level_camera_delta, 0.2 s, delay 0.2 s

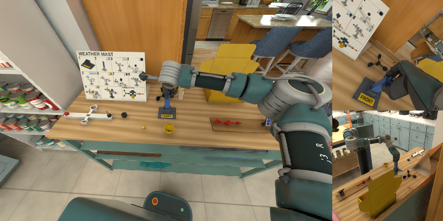R 5 398 447, -2 100 4, 8 -3 100, 13, tips 15 30 124, 22 58 126, 3 59 126, -12 51 122, -27 53 109. Base. Head 14 50. Camera 540, 0 76 65, 100 0 0

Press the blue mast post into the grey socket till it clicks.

R500503501498500499501t500498500i500501500m500501500r500502500l500502500 B500500500
